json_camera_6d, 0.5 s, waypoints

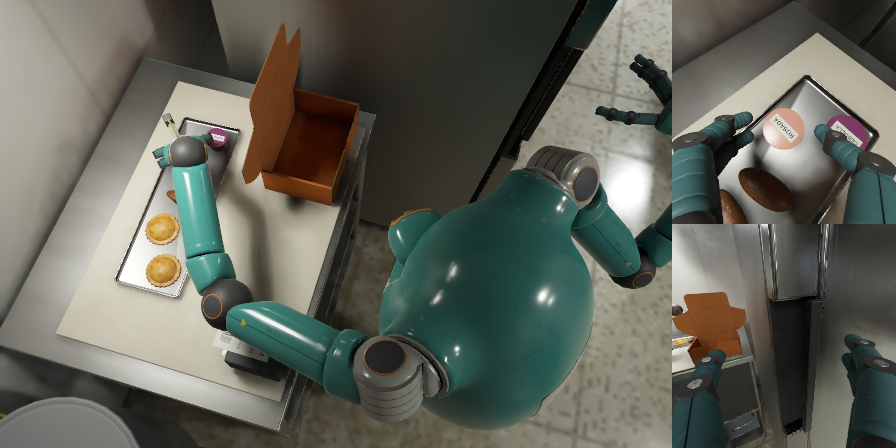R 566 -269 1095, -77 -56 30, 63 -71 30, 126, tips 0 -75 146, 12 74 147, -12 74 147. L -354 -178 1283, -30 -19 93, 88 -43 19, 67, tips 0 43 145, 12 -42 146, -12 -42 146. Base. Camera 1186, 1 -39 -92
{"right": {"position": [0.566, -0.269, 1.095], "rotation": [-0.048, -0.428, -0.903, 0.633, -0.712, 0.304], "gripper": 0.126, "thumb": [0.000, -0.075, 0.146], "index": [0.012, 0.074, 0.147], "middle": [-0.012, 0.074, 0.147]}, "left": {"position": [-0.354, -0.178, 1.283], "rotation": [-0.367, -0.881, -0.298, 0.881, -0.432, 0.195], "gripper": 0.067, "thumb": [0.000, 0.043, 0.145], "index": [0.012, -0.042, 0.146], "middle": [-0.012, -0.042, 0.146]}, "base": [0.000, 0.000, 0.000]}

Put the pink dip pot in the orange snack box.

{"right": {"position": [0.565, -0.269, 1.095], "rotation": [-0.049, -0.428, -0.903, 0.632, -0.713, 0.304], "gripper": 0.126, "thumb": [0.000, -0.075, 0.146], "index": [0.012, 0.074, 0.147], "middle": [-0.012, 0.074, 0.147]}, "left": {"position": [-0.360, -0.171, 1.312], "rotation": [-0.367, -0.882, -0.297, 0.881, -0.432, 0.195], "gripper": 0.063, "thumb": [0.000, 0.039, 0.145], "index": [0.012, -0.038, 0.146], "middle": [-0.012, -0.038, 0.146]}, "base": [0.000, 0.000, 0.000]}
